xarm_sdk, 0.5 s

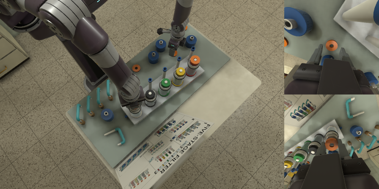R 493 -85 1033, 1 0 -100, -44 -90 -1, 41. L 374 303 894, 0 0 -100, 35 -94 0, 58. Base. Camera 716 -197 1854, -27 19 -95, 67 74 -4
right.set_servo_cartesian([492.5, -84.9, 1033.2, -179.7, -0.4, -26.1])
right.set_gripper_position(369)
left.set_servo_cartesian([374.2, 302.9, 894.0, 180.0, 0.3, 20.5])
left.set_gripper_position(522)
base.move(0.0, 0.0, 0.0)

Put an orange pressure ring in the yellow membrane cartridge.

right.set_servo_cartesian([494.0, -87.0, 1028.0, -179.7, -0.4, -26.1])
right.set_gripper_position(280)
left.set_servo_cartesian([374.5, 303.1, 870.8, 180.1, 0.2, 20.5])
